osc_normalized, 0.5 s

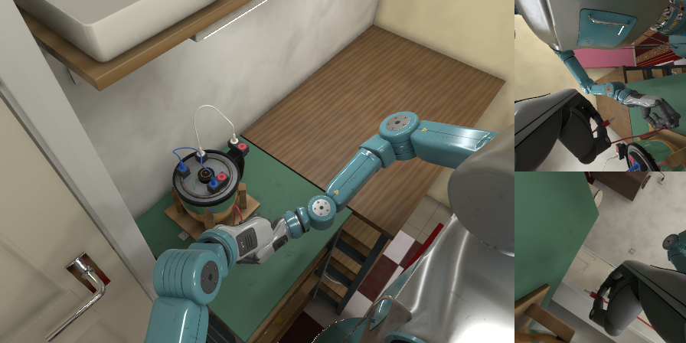R 485 144 111, 88 42 -23, -42 91 1, 0, tips 17 36 106, 19 54 107, 6 44 68. L 422 162 302, 62 -37 -69, 50 86 -1, 0, tips 18 -37 106, 19 -53 108, 6 -46 62. Base. Camera 180 386 911, 40 -44 -80, -73 -68 0

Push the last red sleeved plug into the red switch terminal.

[0.000, 0.000, 0.000, 0.000, 0.000, 0.000, 0.99, 0.011, 0.075, -0.044, 0.017, -0.062, -0.041, 0.001, 0.007, -0.023, 0.000, 0.000, 0.000, 0.000, 0.000, 0.000, 1.00, 0.000, 0.000, 0.000, 0.000, 0.000, 0.000, 0.000, 0.000, 0.000, 0.000, 0.000, 0.000]
